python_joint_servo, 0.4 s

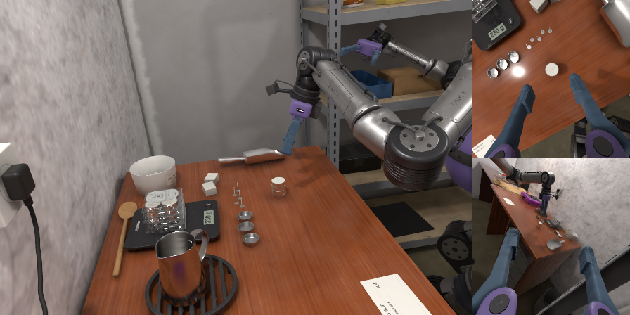R joints 35 29 -18 97 -64 74 -73, 495 -110 256, -2 100 -7, 96 4 26, 100. L joints 23 67 -11 119 60 -101 -127, 445 445 157, 30 15 -94, 43 -90 0, 60. Torso joints 164. Camera -30 1200 541, 59 -69 -42, -78 -62 -10
right.servo_j([0.605, 0.504, -0.315, 1.689, -1.125, 1.296, -1.266])
right.gripper.move(0.100)
left.servo_j([0.406, 1.162, -0.189, 2.072, 1.043, -1.767, -2.210])
left.gripper.move(0.060)
torso.move(0.164)

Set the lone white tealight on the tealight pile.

right.servo_j([0.607, 0.505, -0.315, 1.691, -1.125, 1.296, -1.263])
left.servo_j([0.431, 1.191, -0.206, 2.083, 1.080, -1.768, -2.191])
torso.move(0.163)
